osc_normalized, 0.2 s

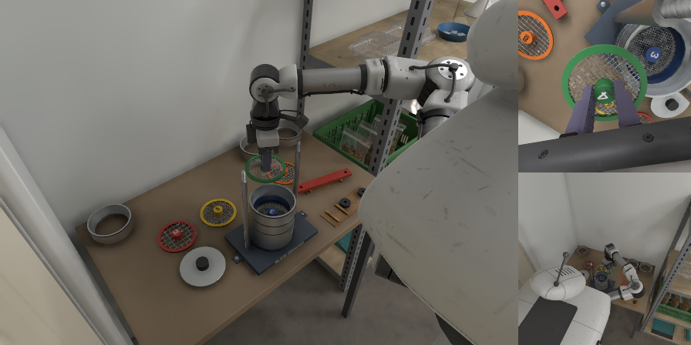R 663 -42 195, -1 0 -100, -85 52 1, 24. Base. Camera 120 394 809, 58 -44 -68, -62 -79 -2

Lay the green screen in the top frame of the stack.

[-0.182, 0.166, 0.004, 0.000, 0.000, 0.000, 1.00, 0.000, 0.000, 0.000]
